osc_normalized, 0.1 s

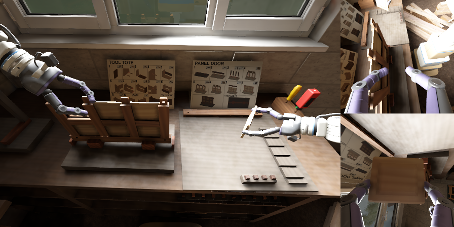R 471 -322 239, 55 70 -46, -82 55 -13, 107, tips 0 -62 147, 0 61 147. L 404 244 383, -1 -61 -80, -100 8 -5, 35, tips 0 26 146, 0 -26 146. Base. Head 0 46. Camera 95 1 668, 70 0 -72, 0 -100 0

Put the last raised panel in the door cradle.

[-0.066, 0.146, 0.056, -0.005, -0.010, 0.175, -0.46, 0.000, 0.000, 0.000, 0.000, 0.000, 0.000, -0.023, -0.160, 0.032, 0.025, -0.019, -0.136, 0.44, 0.000, 0.000, 0.000, 0.000, 0.000, 0.000, 0.000, 0.000, 0.000, 0.000, 0.000]
